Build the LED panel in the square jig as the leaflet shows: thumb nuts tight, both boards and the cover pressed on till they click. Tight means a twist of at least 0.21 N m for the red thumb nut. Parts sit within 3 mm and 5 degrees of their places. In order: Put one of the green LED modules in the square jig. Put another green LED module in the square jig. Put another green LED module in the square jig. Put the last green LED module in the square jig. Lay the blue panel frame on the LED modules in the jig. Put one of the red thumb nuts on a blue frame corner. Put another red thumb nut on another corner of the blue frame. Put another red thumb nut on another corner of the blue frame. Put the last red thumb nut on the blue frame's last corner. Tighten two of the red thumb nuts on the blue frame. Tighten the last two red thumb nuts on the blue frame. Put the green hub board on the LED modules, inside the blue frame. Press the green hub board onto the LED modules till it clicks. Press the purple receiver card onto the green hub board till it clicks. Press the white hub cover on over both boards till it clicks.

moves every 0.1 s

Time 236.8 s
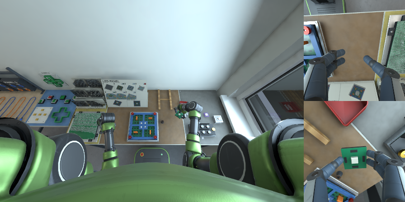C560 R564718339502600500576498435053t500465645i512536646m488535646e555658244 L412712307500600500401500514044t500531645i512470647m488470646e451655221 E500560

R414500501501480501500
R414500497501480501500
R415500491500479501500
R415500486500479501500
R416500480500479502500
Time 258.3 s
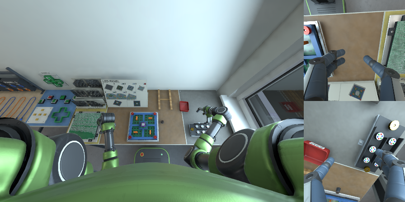C560 R609711329500600501544501410099t500441646i512558647m488558647e561658250 L412712307500600500401500514044t500531645i512470647m488470646e451655221 E500560

R590500507500522500500
R589500506500522499500
R586501506499521499500
R578505505499519499500
R560516504500515499500
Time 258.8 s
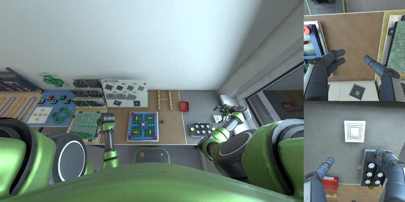C560 R648712332499600500512500401099t500441646i512558647m488558647e581652263 L412712307500600500401500514044t500531645i512470647m488470646e450655221 E500560

R540527502500510499500
R521530501
R509525500
R502516500
hold
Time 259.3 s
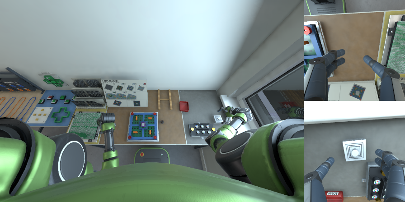C560 R659722333499600500503500400099t500441646i512558647m488558647e590648268 L412712307500600500401500514044t500531645i512470647m488470646e450655221 E500560

hold
hold
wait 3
R498498499
R497498499
hold
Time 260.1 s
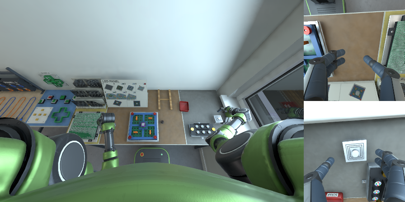C560 R659723333500600500503500400099t500441646i512558647m488558647e590648268 L412712307500600500401500514044t500531645i512470647m488470646e450655221 E500560

hold
hold
R500506498t500504500i500497500m500496500
R502513497t500505500i500496500
R502523497m500495500
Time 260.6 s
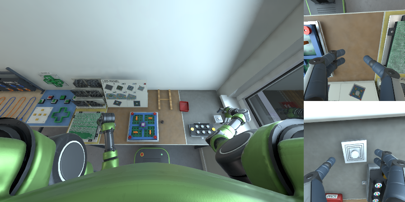C560 R659726333500600500503500400093t500445646i512555647m488555647e590648268 L412712307500600500401500514044t500531645i512470647m488470646e450655221 E500560

R502528497t500505500i500496500m500495500
R501528498t500505500i500496500m500495500
R501523499t500505500i500496500m500495500
R500514499t500505500i500496500m500495500
Rt500505500i500496500m500495500
